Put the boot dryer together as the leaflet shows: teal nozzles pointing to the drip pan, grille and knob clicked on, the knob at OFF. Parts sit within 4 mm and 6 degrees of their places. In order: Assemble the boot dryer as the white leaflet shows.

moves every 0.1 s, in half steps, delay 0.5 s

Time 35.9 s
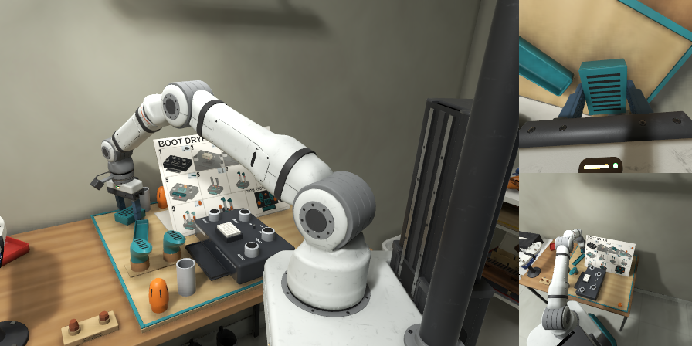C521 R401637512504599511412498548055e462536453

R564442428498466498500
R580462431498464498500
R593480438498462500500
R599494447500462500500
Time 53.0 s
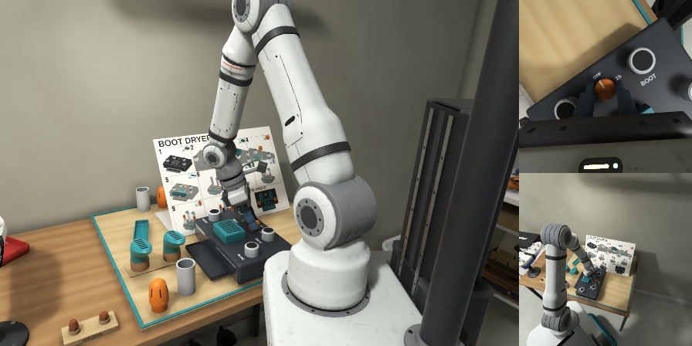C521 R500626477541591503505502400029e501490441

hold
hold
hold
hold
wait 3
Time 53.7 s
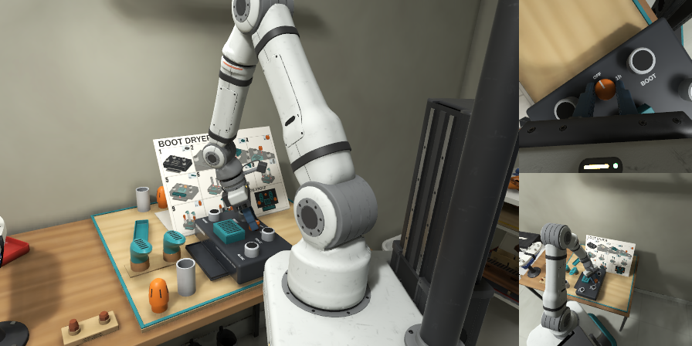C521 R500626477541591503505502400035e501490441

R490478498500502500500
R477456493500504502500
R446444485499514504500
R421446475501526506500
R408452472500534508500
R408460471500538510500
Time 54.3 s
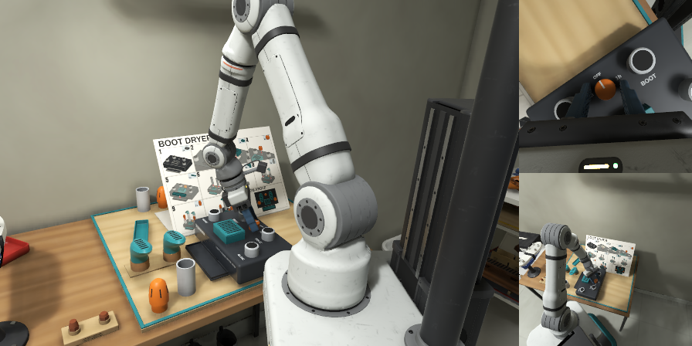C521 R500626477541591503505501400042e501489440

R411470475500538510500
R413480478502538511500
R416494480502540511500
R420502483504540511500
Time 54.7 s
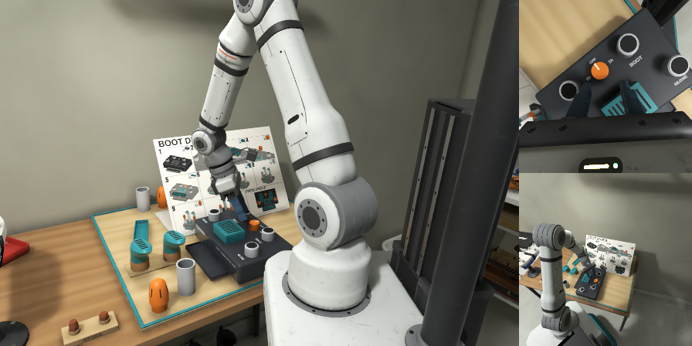C521 R488615474538593499492502400042e501486432

R421506488504540511500
R420508489504538511500
R423514498506538509500
R425522507506538509500
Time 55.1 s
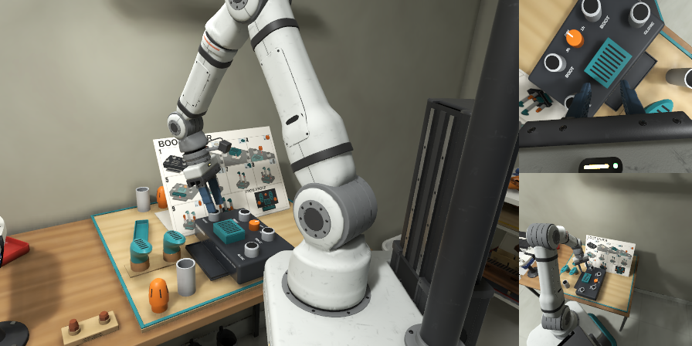C521 R472609470531595492469501405042e498486430

R427530517506538509500
R430534524506538509474
R431538528509538508500
R430540530509538506500
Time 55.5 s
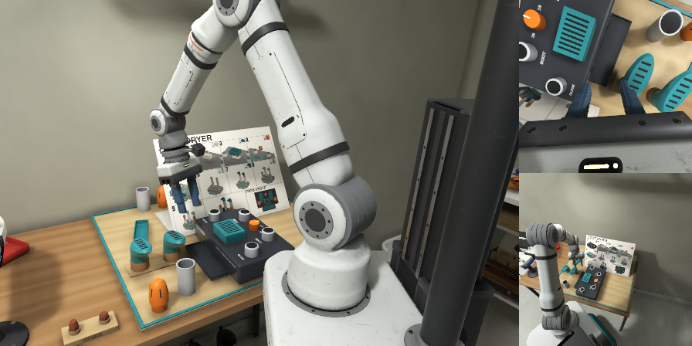C521 R455610467520597487444501417042e493488431

R429542536509538506500
R426546540511538506500
R424550541511534506500
R425552537509530504500
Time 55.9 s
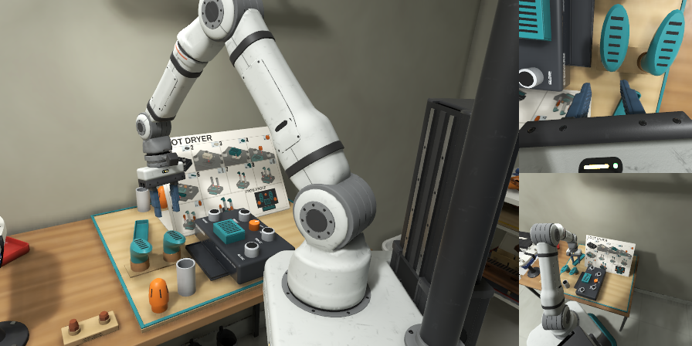C521 R438616471510599487421500438042e484496436

R440548530507522504500
R461542522505514503500
R483524511
R495510503
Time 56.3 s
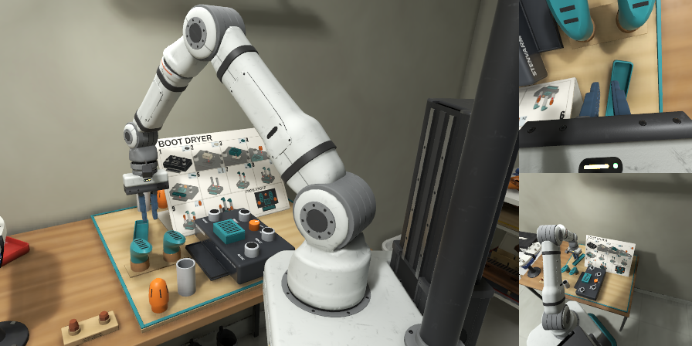C521 R426624478504600491409500459016e477504440

hold
R500498500500500500500
hold
hold
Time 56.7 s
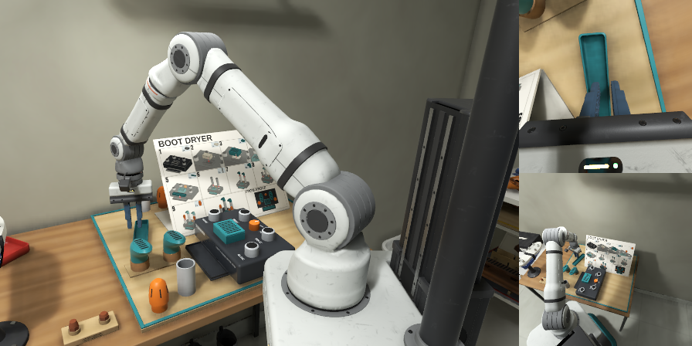C521 R413634485501600496403499475016e468516444

R500514500
R500528500
R500532500
R500524500
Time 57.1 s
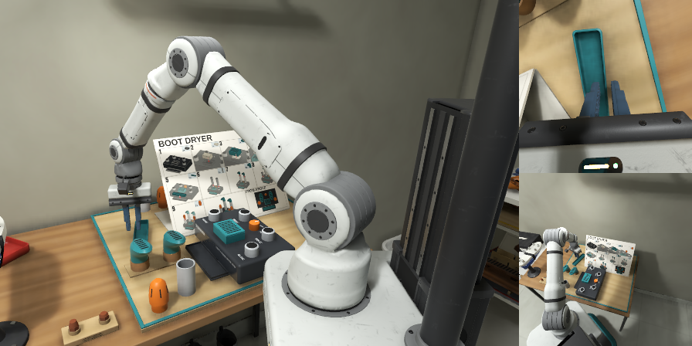C521 R412635485500600496403499475016e468516444

R502514500
hold
R500500500
R500498500500500500484
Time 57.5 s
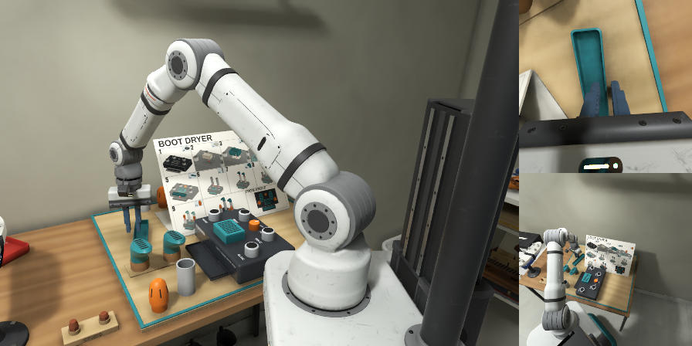C521 R412639485500600496403499475016e467519445

hold
hold
hold
hold
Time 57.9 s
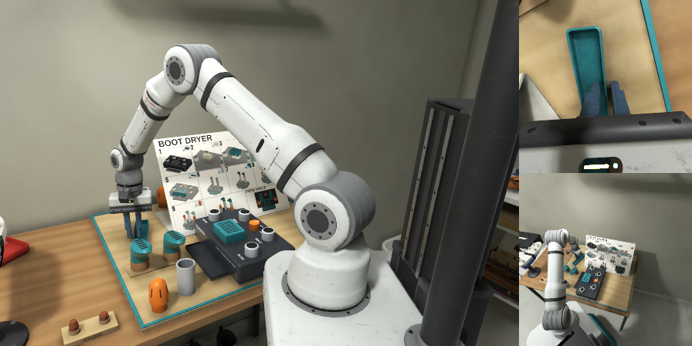C521 R412641485500600496403499475016e466520446

hold
R505478497500498500500
R509452494500496500500
R520422490500488500500
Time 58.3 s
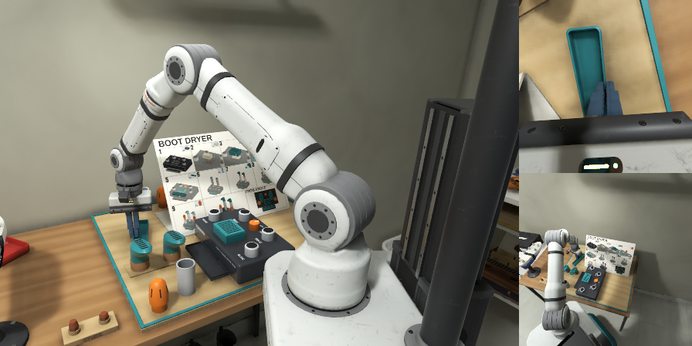C521 R412641485500600496403499475002e466520446

R530408484500482500500
R535398481500476500500
R539398478500474500500
R546404475498474500500
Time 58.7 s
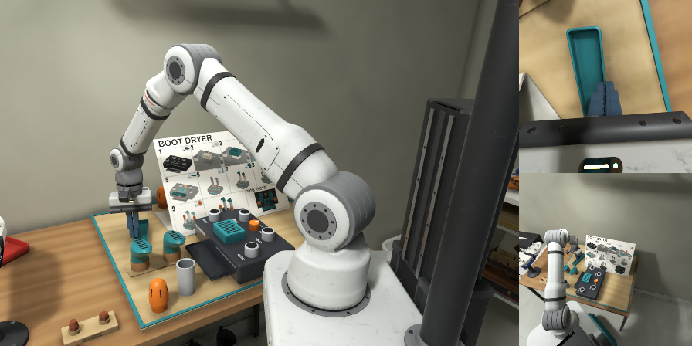C521 R413638485500600496403499474002e468517444

R558416469498476498500
R572438460500482498500
R586462451500488500500
R593482448
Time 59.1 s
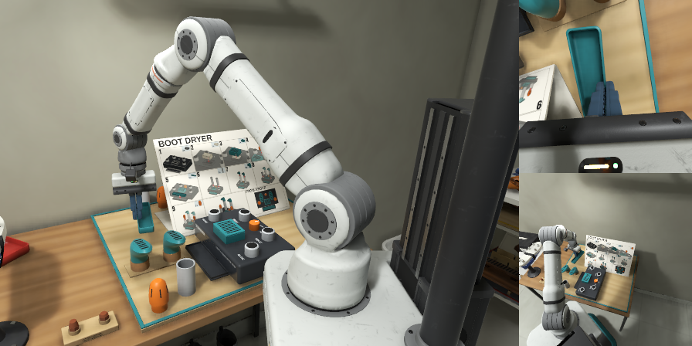C521 R418622482500600497407499464002e475506440

R595494446
R595500446
R593506446
R583528454
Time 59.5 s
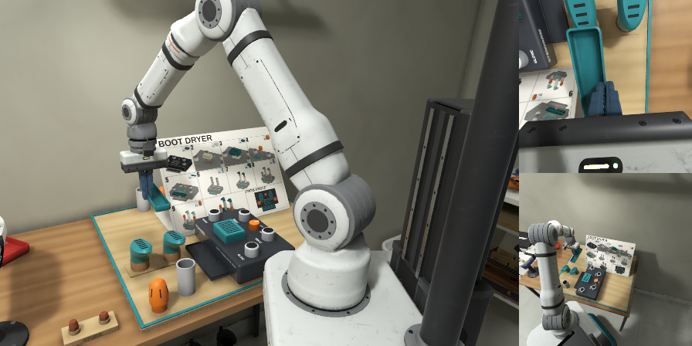C521 R429605475501600497414500449002e487492431

R567554463
R542582476
R521598486
R509600494
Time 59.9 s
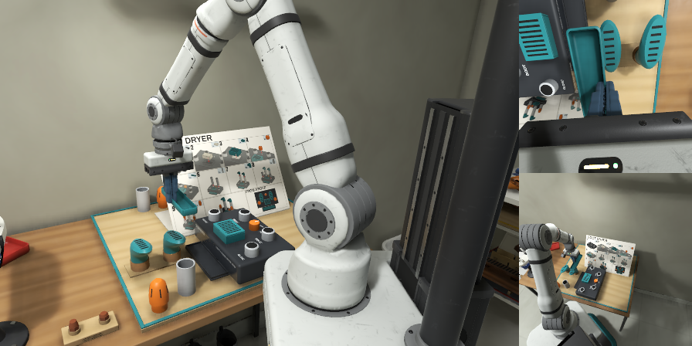C521 R448603464501600497415499447002e500482422

R505588497
R504570499
R502550498
R500528500
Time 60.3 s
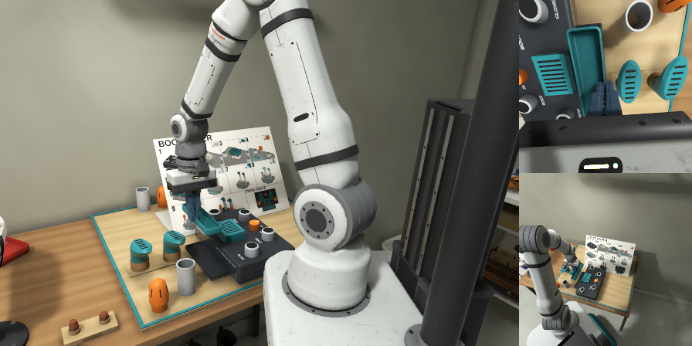C521 R462613456501600497415499447002e503481421

hold
hold
hold
hold
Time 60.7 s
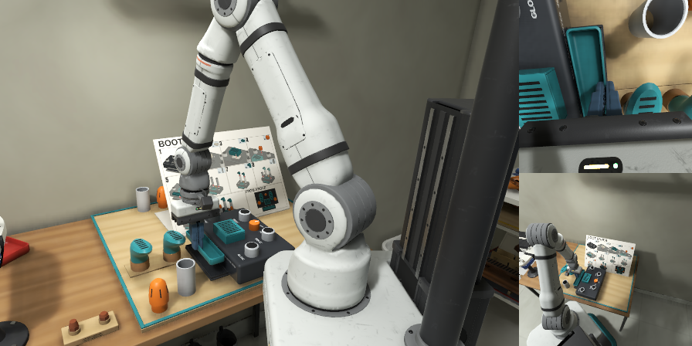C521 R464632455501600497415499447002e492489431

hold
R504500503498500498500
R505502503
R505506503
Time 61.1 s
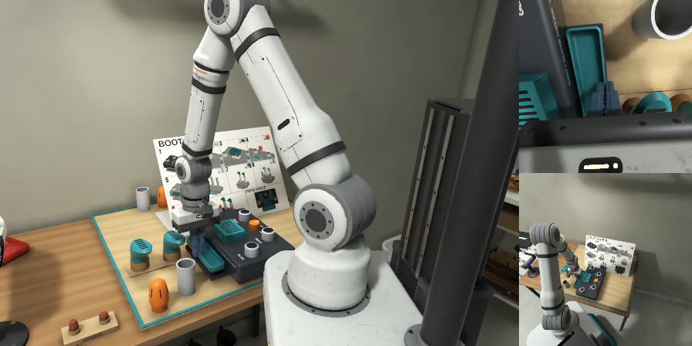C521 R463636455501600497415499447002e489491433

R502508500
R500510500
R500510500
R500510500
R500510500
hold
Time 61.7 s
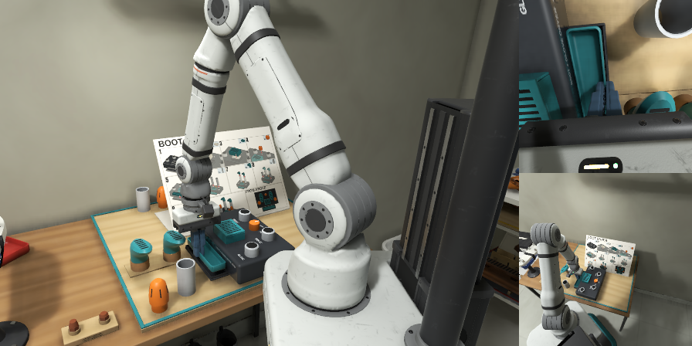C521 R464636455502600496415500447002e489492434

hold
hold
R500500500500500500510
R500500500500502500508
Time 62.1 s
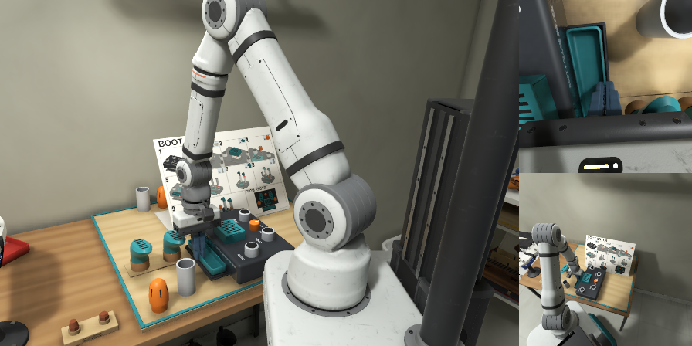C521 R464639455502600496415500447002e487494435

hold
hold
hold
hold
R500476502500498500500
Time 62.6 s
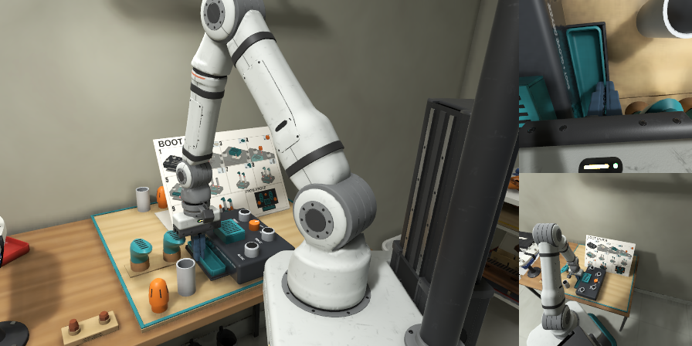C521 R464639455502600496415500447002e487494436

R498450510498496500500
R493430531496490499500
R487424554495482497500
R481422572495476495500
R482422576493474494500
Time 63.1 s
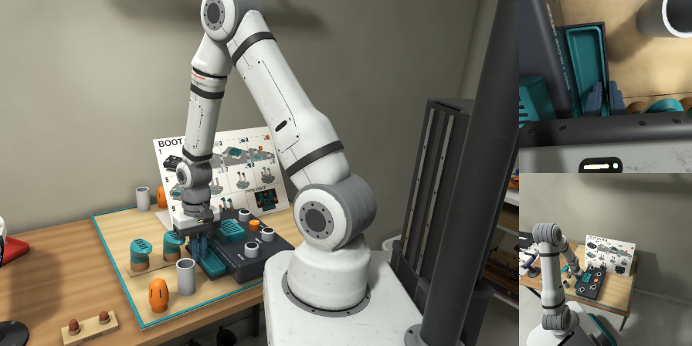C521 R464639455502600496415500447010e488493435

R484424576493470492500
R484424578493468492540
R482424576494466491540
R482426576494464491540
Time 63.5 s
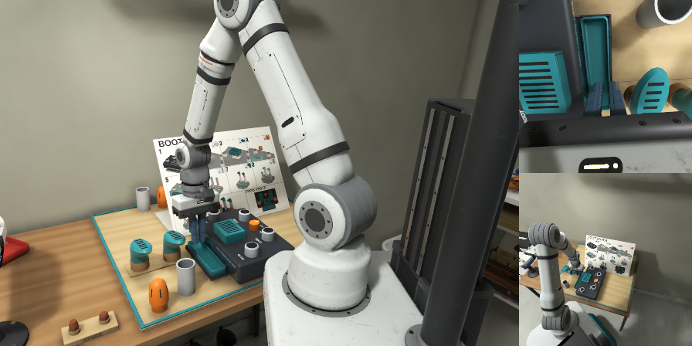C521 R463627461503600494419499441010e494488432

R484428574494462491540
R485430572494464491534
R485432570496464489500
R485434570496464489500
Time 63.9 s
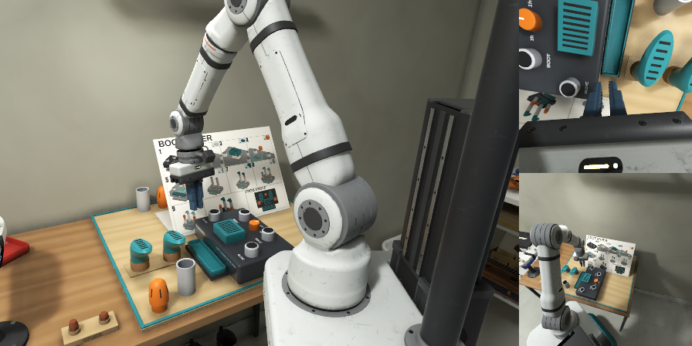C521 R460609479511599491435500424012e498488434

R485434570498462489500
R485434570498462489500
R486434569498464489500
R483436570499464487500
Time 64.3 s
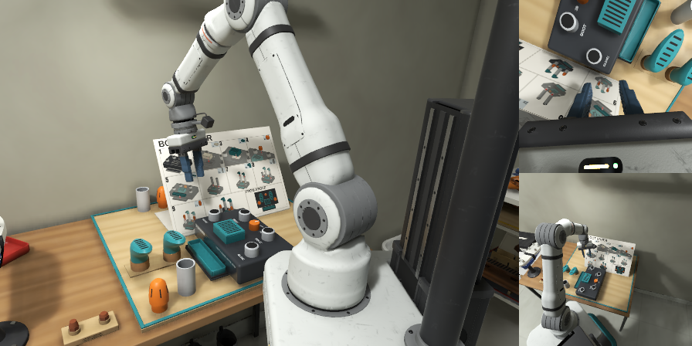C521 R457595492519598490454500411043e497490437

R482436574501464488500
R482438576502464488500
R481444582502464490500
R477454589502464490500
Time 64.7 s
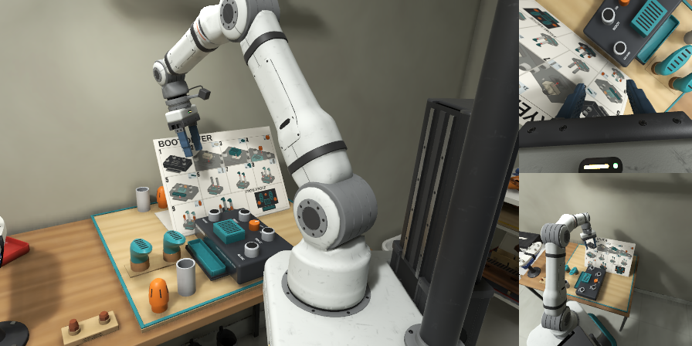C521 R454579508529595495482501402059e493496444

R475478591502466490500
R472508586504468491500
R474546574506468491500
R475578562506468491500
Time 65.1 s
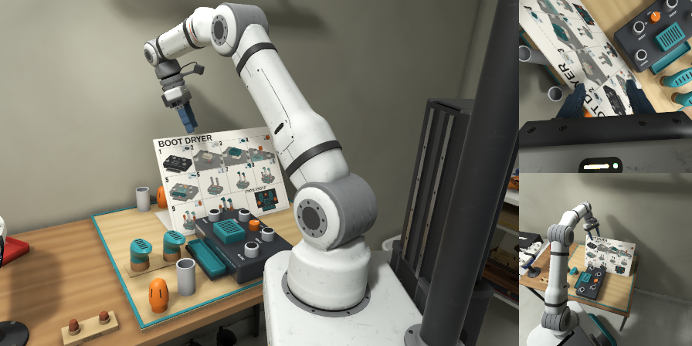C521 R452567521537593502504501400059e489502449

R479598551506470493500
R481606541506474493500
R487604532505478495500
R491598523503480496500
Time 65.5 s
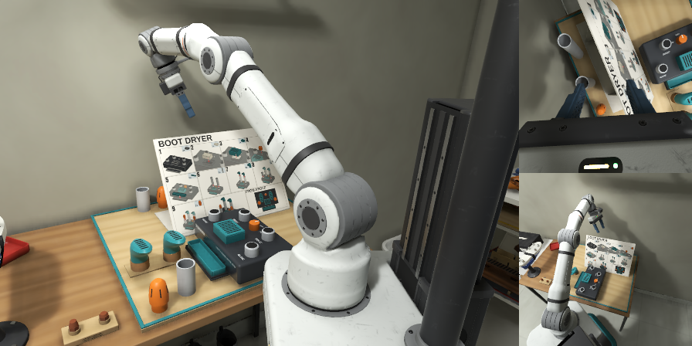C521 R447562541541590514530501405059e480522461

R499582516502488498500
R504564509
R504534503
R500512500
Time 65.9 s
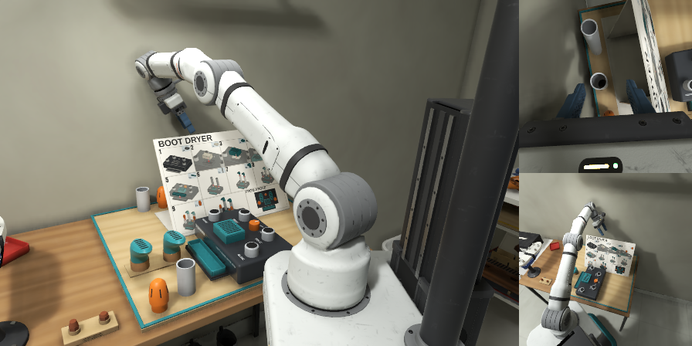C521 R444579550543587524546502411059e477529464

hold
hold
R507524504
R515546507
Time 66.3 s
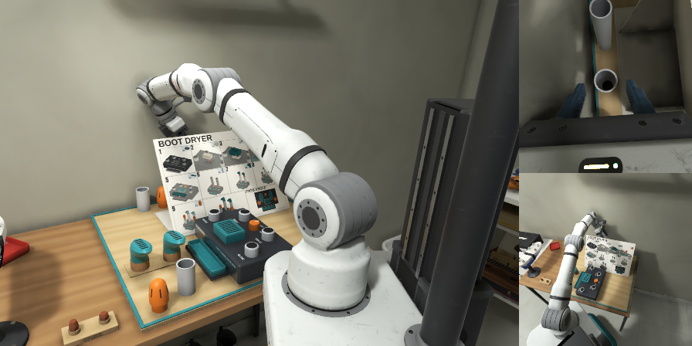C521 R443597554542586529554502416059e476533465

R520564512
R518564514
R516556512
R512542509
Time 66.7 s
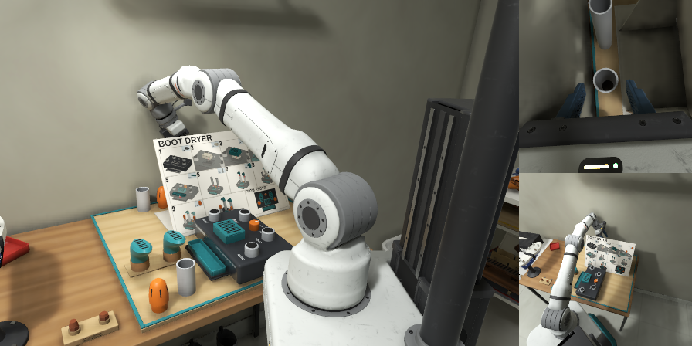C521 R443598554542586529554502416059e476533465

R507524504
R504508501
hold
R500498500500500500471
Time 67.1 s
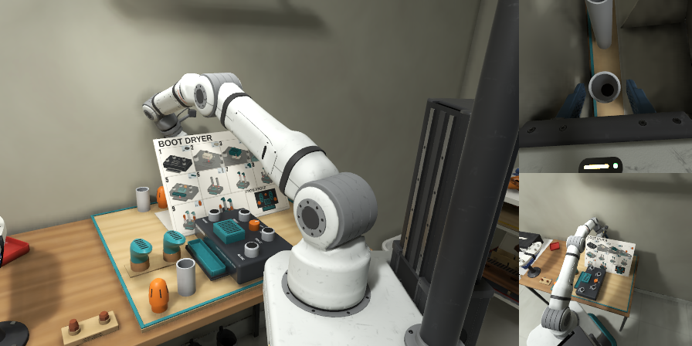C521 R447610556542586529554502416059e477538468

hold
hold
hold
hold
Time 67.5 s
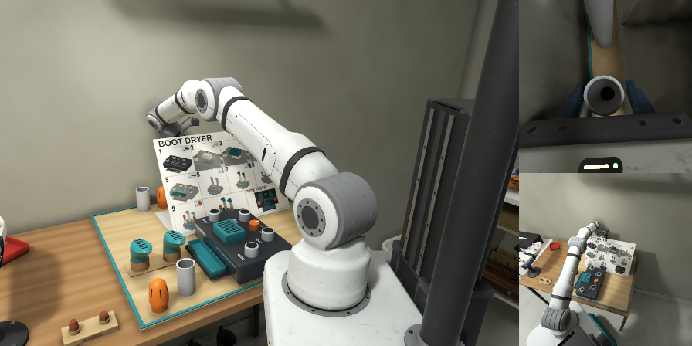C521 R448615557542586529554502416059e477539469

hold
hold
hold
R500472500
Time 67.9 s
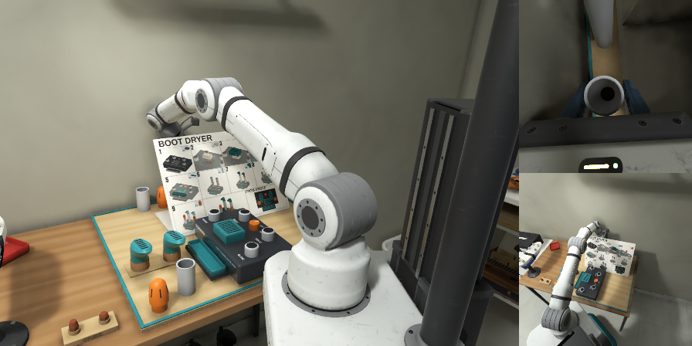C521 R448614557542586529554502416042e477539469

R500442500
R500408500
R500394500
R500382500502500500500
R500382500504500503500
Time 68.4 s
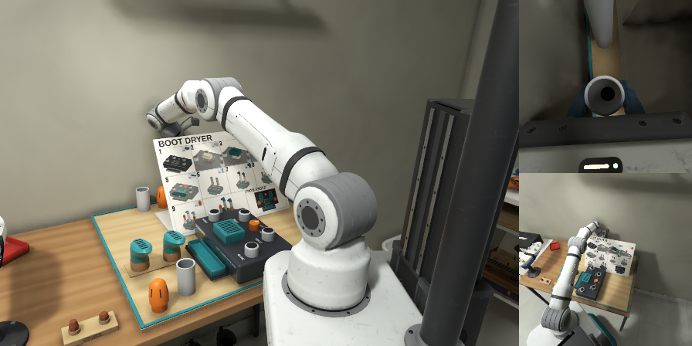C521 R448614557542586529554502416041e477538469

R500380500511500506500
R502382498516502510500
R503382496520502512500
R503382496521502515500
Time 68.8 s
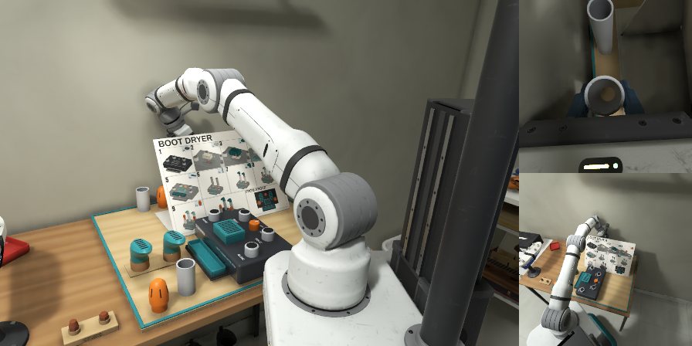C521 R448598557542586529554502416041e478532467

R508384493521502515500
R513386484519502514500
R528400463516502512500
R543420442511500506500
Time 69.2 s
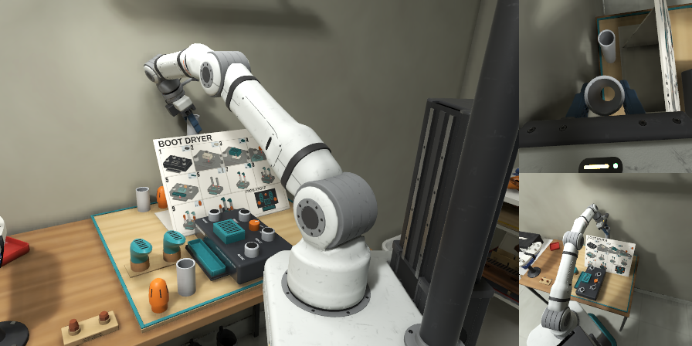C521 R448571556538585536553512416041e483518460

R557454422504500501500
R564486411498500498500
R568516408495502495500
R568532408493502494500
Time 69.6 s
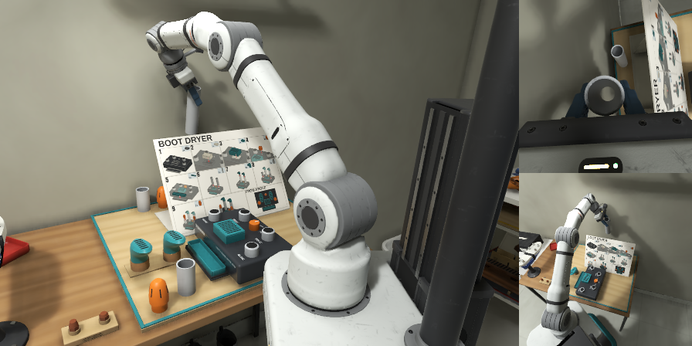C521 R450548554530582548550529419041e490502450

R566540408493500494500
R564544409
R564548411495500497500
R563550413
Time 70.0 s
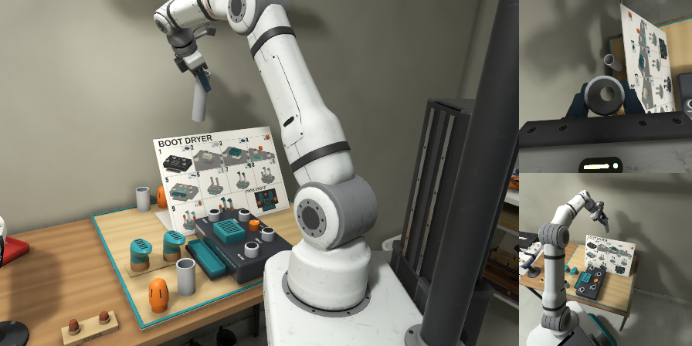C521 R460540540529581551550533420041e500489437

R563552415495500497500
R560556417495500497500
R560560419492500498500
R560564421490500498500
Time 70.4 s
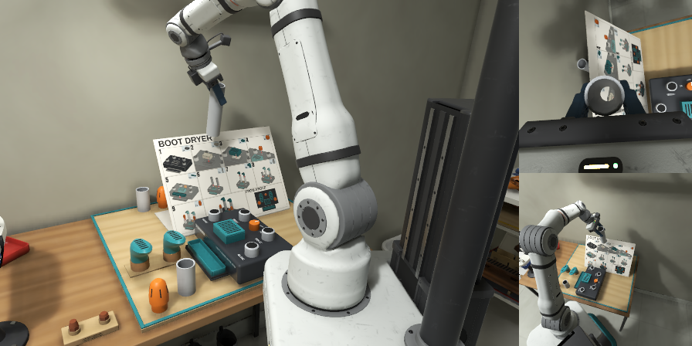C521 R473548521532582548551528419041e511479423

R560566421491500496500
R558566420489500494500
R556566420489500494500
R558566420487500493500
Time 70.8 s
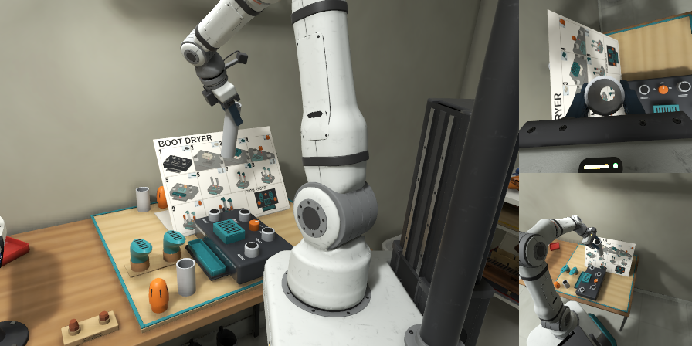C521 R487561501533583546552525418041e522473408

R554564426487500493500
R549560433486498491500
R535552448488498491500
R525542466488500491500
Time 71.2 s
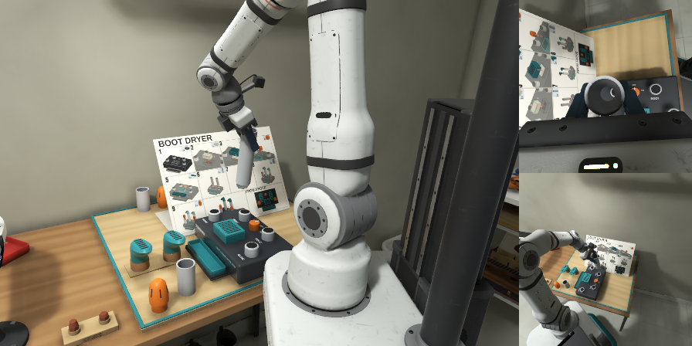C521 R497573487535584541553519417041e526472403

R512524484
hold
hold
hold
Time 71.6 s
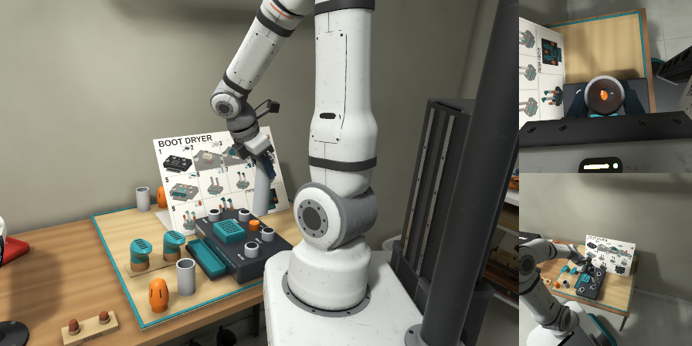C521 R509588469540586533554507416041e528472401

hold
R500500500
R502502498
R502504498
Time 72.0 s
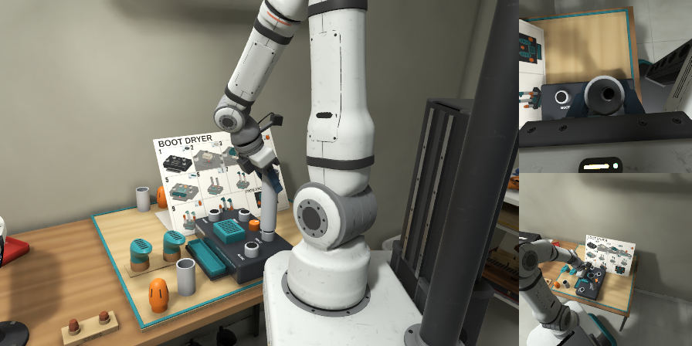C521 R511592466542586529554502416041e526472403

R502508498
R500510498
R500510500
R500510500
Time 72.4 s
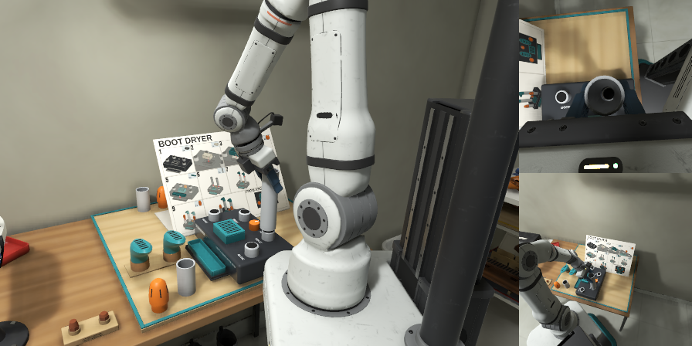C521 R511592466542586529554502416041e526472403

R500512500
R500512500
R500512500
R500512500
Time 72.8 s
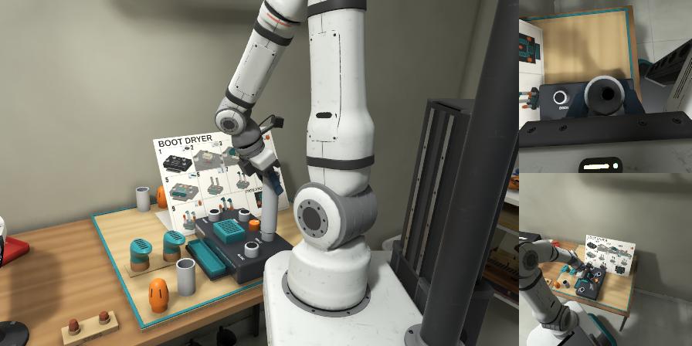C521 R511594466542586529554502416041e525472404

R500512500
R500510500
R500510500
R500512500
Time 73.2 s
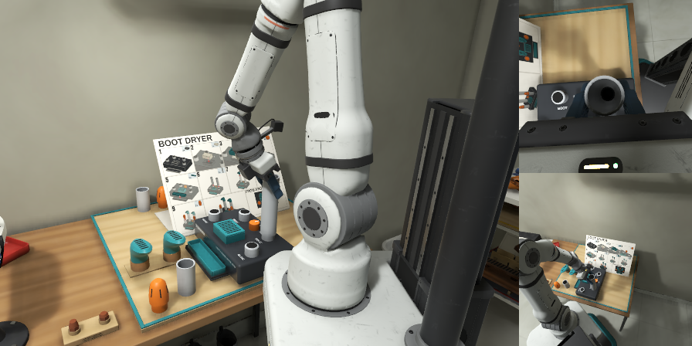C521 R511596466542586529554502416041e524473406

hold
R500504500
hold
hold
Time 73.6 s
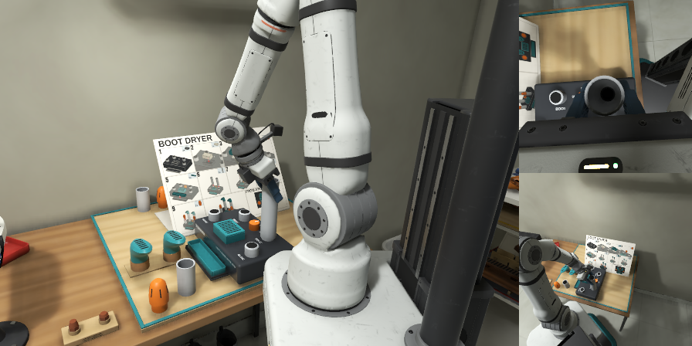C521 R511599466542586529554502416041e522473408

R500502500500500500512
R500500500
hold
hold
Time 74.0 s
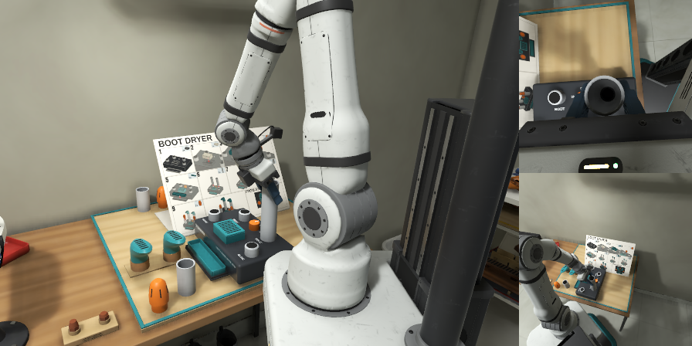C521 R511600466542586529554502416041e521474409

hold
hold
hold
R495472497
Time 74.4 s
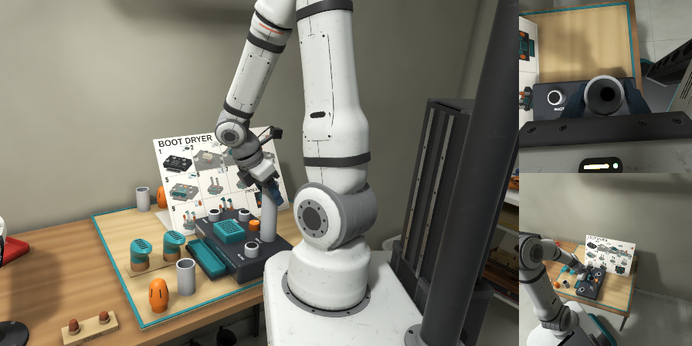C521 R511600466542586529554502416053e521474409

R491444496
R489414496
R489400502
R486396518500500498500
R482404537
R472424566501500496500
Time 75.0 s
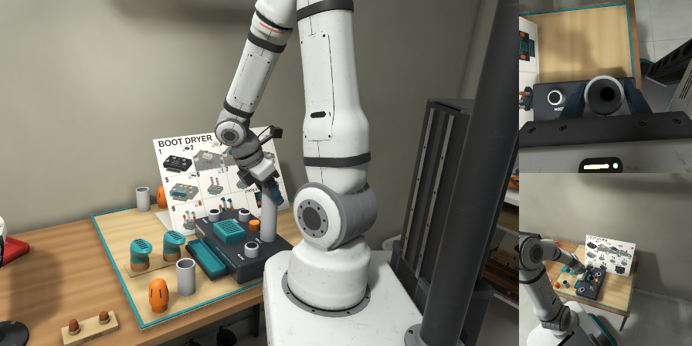C521 R511598466542586529554502416053e522473407

R465446591
R460464604
R457474607503500496506
R457480607
